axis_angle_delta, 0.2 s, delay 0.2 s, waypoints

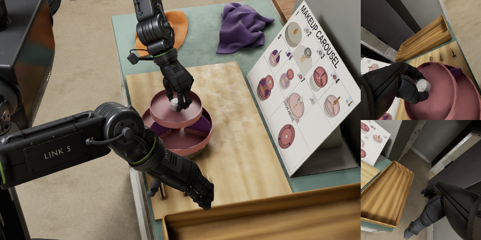R 464 -319 377, 0 0 -100, 100 0 0, 81, tips 13 -10 103, 18 89 104, 3 90 105, -11 90 102, -24 88 86. L 414 163 148, -1 2 -100, -73 69 2, 22, tips 12 -24 104, 20 -59 106, 4 -58 105, -8 -34 49, -18 -33 44. Base. Camera 517 -969 1205, -6 71 -70, 100 8 0

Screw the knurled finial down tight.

right position: -0.1 0.0 0.0; rotation: -0.19 -0.98 -0.10 0.1
left position: 0.1 -0.1 0.1; rotation: -0.03 -0.01 -1.00 31.2; gripper: 0.8; thumb: 0.3 -1.2 -0.3; index: -0.1 1.1 -0.2; middle: 0.0 0.9 -0.3; ring: 0.0 0.0 0.0; little: 0.0 0.0 0.0
base: 0.0 0.0 0.0
